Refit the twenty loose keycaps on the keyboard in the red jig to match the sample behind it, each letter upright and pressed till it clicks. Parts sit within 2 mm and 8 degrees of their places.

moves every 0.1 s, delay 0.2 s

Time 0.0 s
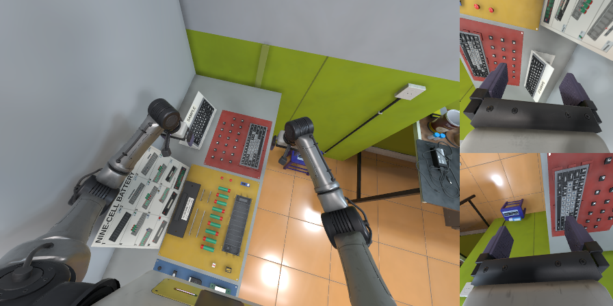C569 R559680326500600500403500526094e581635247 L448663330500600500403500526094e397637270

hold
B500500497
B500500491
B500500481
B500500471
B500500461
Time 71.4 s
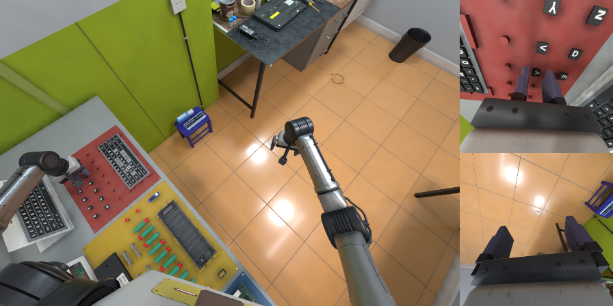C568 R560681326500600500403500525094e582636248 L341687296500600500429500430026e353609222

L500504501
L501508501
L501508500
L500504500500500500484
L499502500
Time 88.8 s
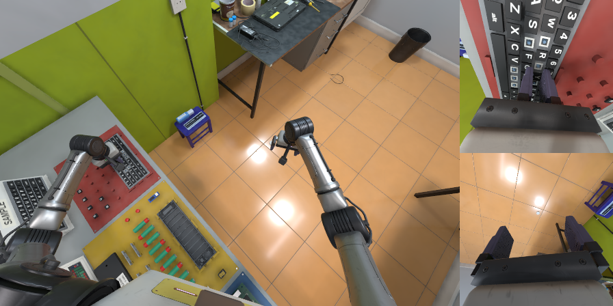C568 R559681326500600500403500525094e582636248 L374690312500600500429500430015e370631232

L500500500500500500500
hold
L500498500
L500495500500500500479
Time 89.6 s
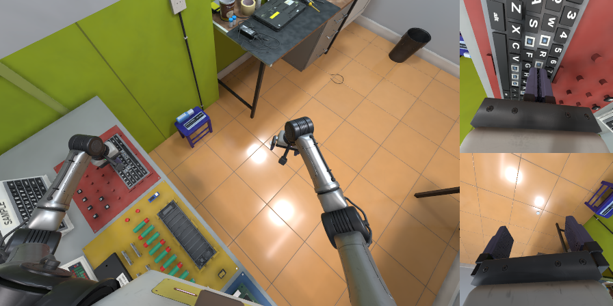C568 R559681326500600500403500525094e582636248 L374689312500600500429500430000e370631231

L500503500
L500506500
L500510500
L501512499
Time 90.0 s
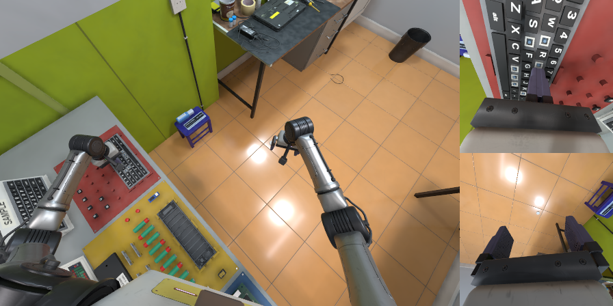C568 R559681326500600500403500525094e582635248 L374690312500600500429500429000e370631231

L501512499
hold
hold
L501503499
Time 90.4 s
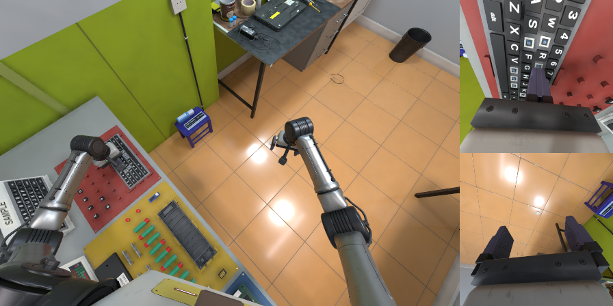C569 R562681324500600500403500526094e584635245 L376690313500600500428500430000e372631232

L500494498500500500526
L499489491
L496488481
L493493467
L491496457
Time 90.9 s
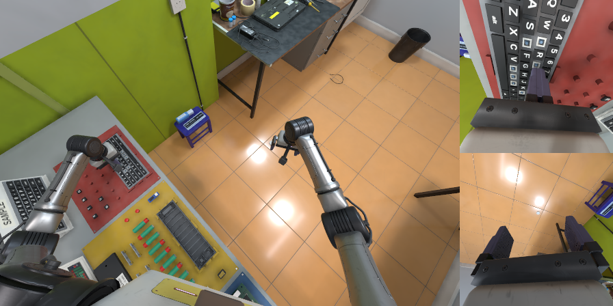C568 R559681326500600500403500525094e582635248 L373687309500600500429500429004e368630227

L489498449
L488500447
L489501449
L490502453
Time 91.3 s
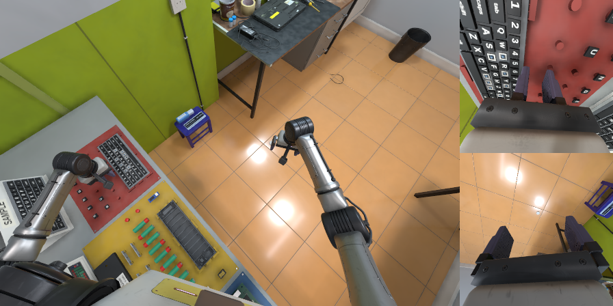C568 R559681326500600500403500525094e582635248 L368686286500600500429500429026e365626208

L492503462
L494504473
L497504487
L499504496
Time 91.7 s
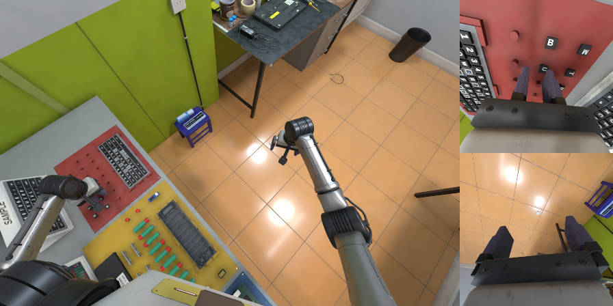C568 R559681326500600500403500525094e582635248 L366687273500600500429500430026e367622193

hold
hold
hold
L500504500500500501500
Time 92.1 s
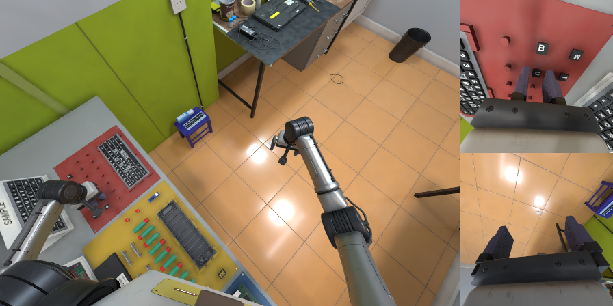C568 R559681326500600500403500525094e582636248 L365688271500600500429500429026e367622192

L501507501
L501507501
L500505500500500500484
hold
hold
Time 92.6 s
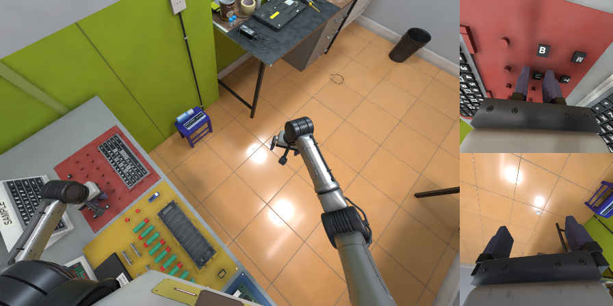C568 R559681326500600500403500525094e582636248 L366690272499600500429500430026e368623193

hold
hold
hold
L500499500
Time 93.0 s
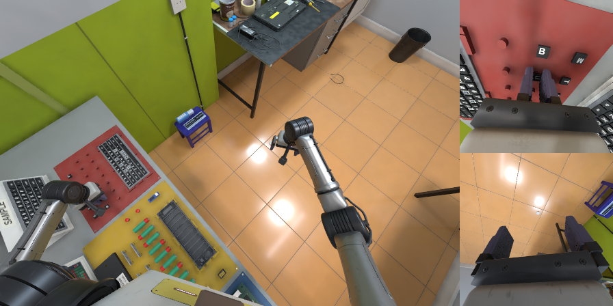C568 R559681326500600500403500525094e582636248 L365690272499600500429500429015e368623193

L500495500500500500494
L500491502
L501490510
L503491521
L505494536
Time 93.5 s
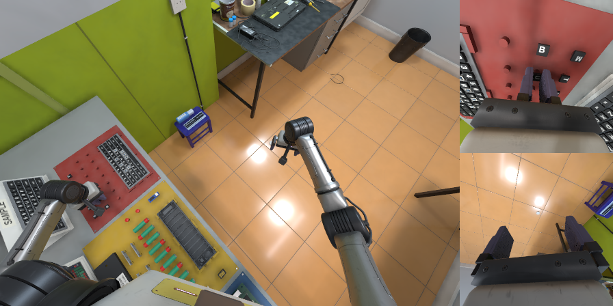C568 R559681326500600500403500525094e582635248 L365688272499600500429500429015e367622193

L506497547
L506498554
L507499557
L507501556
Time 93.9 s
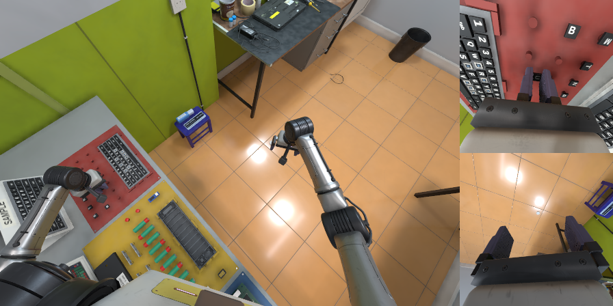C568 R559681326500600500403500525094e582635248 L368686291500600500429500429015e365626210

L506502552
L505504540
L504506528
L502506514
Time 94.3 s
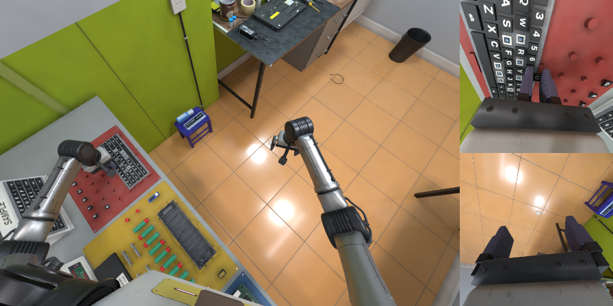C568 R559681326500600500403500525094e582636248 L370686310500600500429499429015e368629231

L501505505
hold
hold
hold
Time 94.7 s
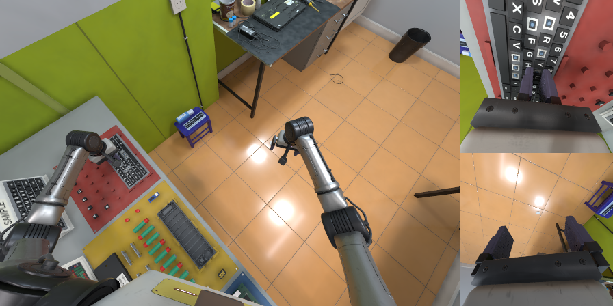C568 R559681326500600500403500525094e582636248 L370688316499600500429500429015e369630235

L500502499
L500504499
L500504499
L500503500500500499510
L500501500500500499506
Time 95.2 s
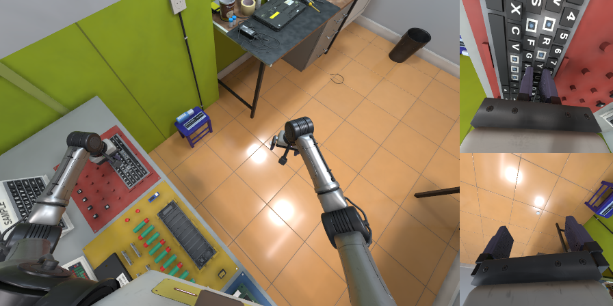C568 R559681326500600500403500525094e582636248 L370690315499600500429500429015e370631235

hold
L500500500
hold
hold
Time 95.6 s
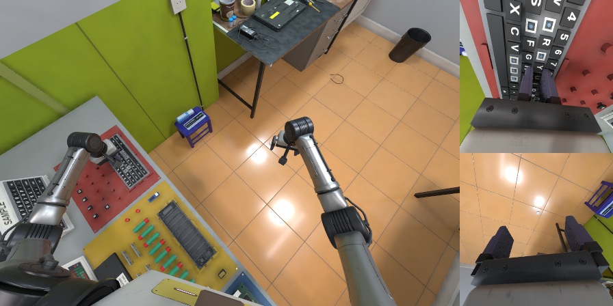C568 R559681326500600500403500525094e582636248 L370690315500600500429500429021e370631235

hold
L500498500
L500495500500500500479
hold
hold
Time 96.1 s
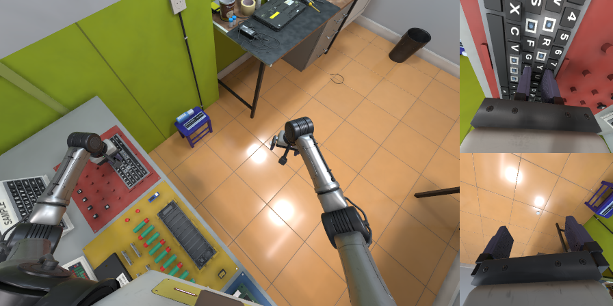C568 R559681326500600500403500525094e582636248 L370689315500600500429500429021e369630235

hold
L500500500
hold
hold
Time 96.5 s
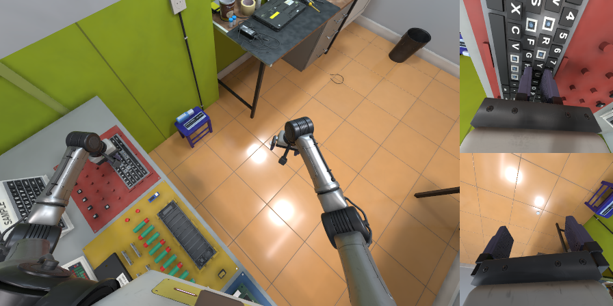C568 R559681326500600500403500525094e582636248 L370689315500600500429500429010e369630235

hold
hold
L500503500
L500507500
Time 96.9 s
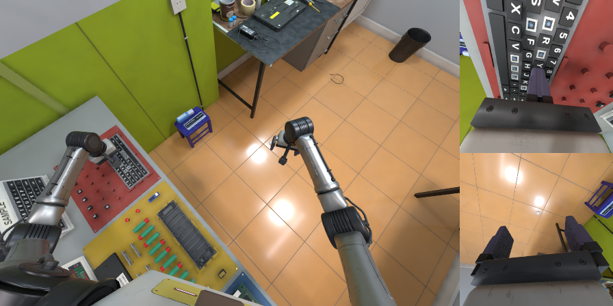C568 R559681326500600500403500525094e582636248 L370689316500600500429500429000e369630235

L500510500
L500512500
hold
L501512499
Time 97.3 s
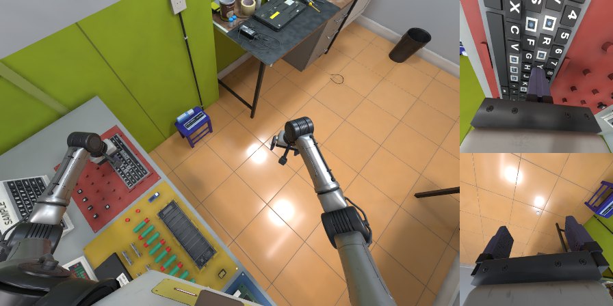C568 R559681326500600500403500525094e582635248 L370690316500600500429500429000e370631235

hold
L501512499500500500500
L501511499
L501503499
L501494497500498500526
L501489487500487500500
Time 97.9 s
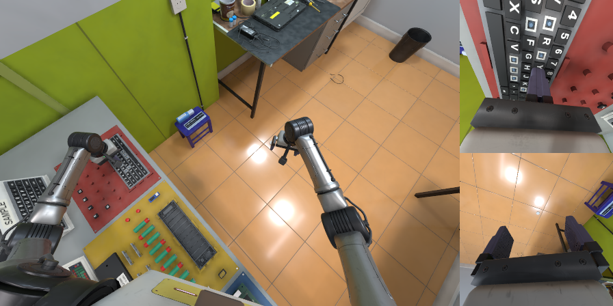C568 R559681326500600500403500525094e582636248 L370690316500600500429500429000e370631235

L501488475500473500500
L502493458500461500500
L503497445500455500500
L504499435500450500500
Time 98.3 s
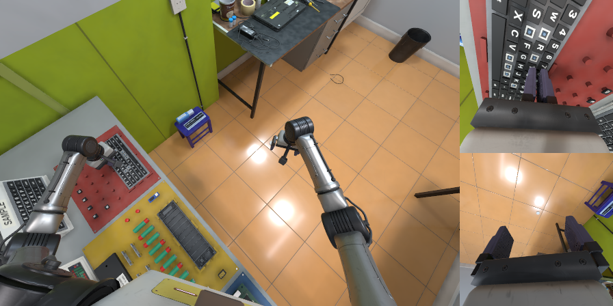C568 R559681326500600500403500525094e582635248 L371686306500600500456500410016e371633224

L503500431500448500500
L503501433500449500500
L503502438499451500500
L502503451499457500500
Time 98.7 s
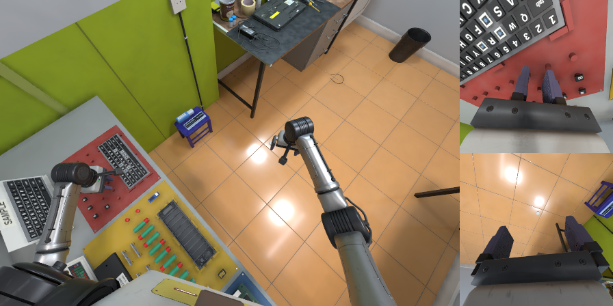C568 R559681326500600500403500525094e582635248 L373685279500600501527501404026e384640198

L501505465499465500500
L501505482500479500500
L501504494500492500500
hold
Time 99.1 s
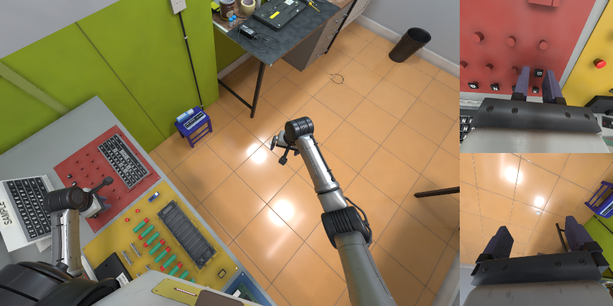C568 R559681326500600500403500525094e582635248 L374687263500600500570500428026e399644186

hold
hold
hold
L500504501
L499507501
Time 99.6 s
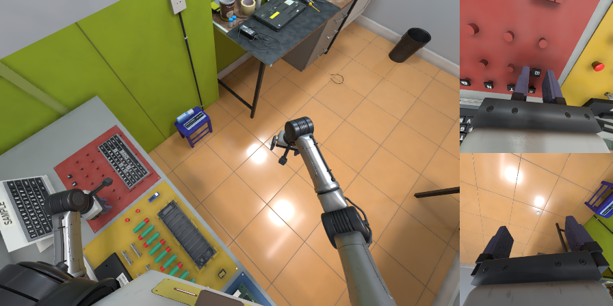C568 R559681326500600500403500525094e582636248 L374688263500600500570500429026e400645186

L500507500
L500505499500500500484
hold
hold
